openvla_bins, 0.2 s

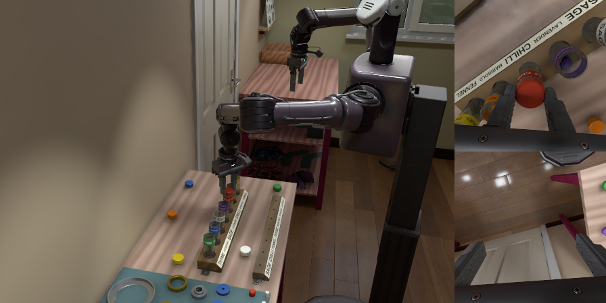R 294 -283 1806, -1 90 44, -41 40 -82, 110. L 3 133 1503, -1 90 44, -80 26 -54, 34. Base. Camera 912, 1 -90 -44

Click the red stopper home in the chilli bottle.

128 128 128 128 128 128 255 128 128 128 128 128 128 125 128 128 128
